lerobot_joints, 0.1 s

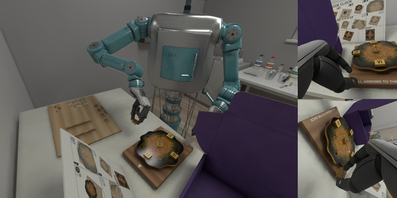R joints 61 45 -80 116 28 -56 14, 488 -137 900, 38 -24 -89, 53 85 -1, 12, tips 15 28 124, 15 65 125, 6 44 67. L joints 6 19 -15 114 31 -52 24, 470 115 881, 16 -52 -84, -97 6 -22, 5, tips 15 -32 124, 16 -61 125, 6 -44 75. Torso joints 340. Base. Camera 953 16 1288, -85 -18 -50, -24 97 5
{"right_j1.pos": 61.4, "right_j2.pos": 45.5, "right_j3.pos": -80.4, "right_j4.pos": 116.1, "right_j5.pos": 27.6, "right_j6.pos": -56.2, "right_j7.pos": 13.8, "right_grip.pos": 12, "right_thumb_x.pos": 14.5, "right_thumb_y.pos": 27.9, "right_thumb_z.pos": 124.4, "right_index_x.pos": 14.9, "right_index_y.pos": 65.0, "right_index_z.pos": 125.4, "right_middle_x.pos": 6.3, "right_middle_y.pos": 43.8, "right_middle_z.pos": 66.8, "left_j1.pos": 5.9, "left_j2.pos": 19.1, "left_j3.pos": -15.2, "left_j4.pos": 114.5, "left_j5.pos": 30.7, "left_j6.pos": -51.7, "left_j7.pos": 23.7, "left_grip.pos": 5, "left_thumb_x.pos": 14.7, "left_thumb_y.pos": -32.3, "left_thumb_z.pos": 124.0, "left_index_x.pos": 15.5, "left_index_y.pos": -61.3, "left_index_z.pos": 124.9, "left_middle_x.pos": 6.2, "left_middle_y.pos": -43.7, "left_middle_z.pos": 74.5, "t1.pos": 340.2, "forward.pos": 0.0, "left.pos": 0.0, "turn_left.pos": 0.0}

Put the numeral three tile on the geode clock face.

{"right_j1.pos": 62.3, "right_j2.pos": 37.4, "right_j3.pos": -80.8, "right_j4.pos": 108.9, "right_j5.pos": 27.8, "right_j6.pos": -56.0, "right_j7.pos": 12.6, "right_grip.pos": 0, "right_thumb_x.pos": 14.6, "right_thumb_y.pos": 32.8, "right_thumb_z.pos": 123.5, "right_index_x.pos": 15.5, "right_index_y.pos": 60.2, "right_index_z.pos": 124.4, "right_middle_x.pos": 6.3, "right_middle_y.pos": 43.8, "right_middle_z.pos": 66.6, "left_j1.pos": 5.8, "left_j2.pos": 19.1, "left_j3.pos": -15.2, "left_j4.pos": 114.5, "left_j5.pos": 30.7, "left_j6.pos": -51.7, "left_j7.pos": 23.7, "left_grip.pos": 6, "left_thumb_x.pos": 14.7, "left_thumb_y.pos": -32.0, "left_thumb_z.pos": 124.1, "left_index_x.pos": 15.3, "left_index_y.pos": -61.8, "left_index_z.pos": 124.9, "left_middle_x.pos": 6.2, "left_middle_y.pos": -43.5, "left_middle_z.pos": 74.5, "t1.pos": 340.0, "forward.pos": 0.0, "left.pos": -0.1, "turn_left.pos": 0.0}
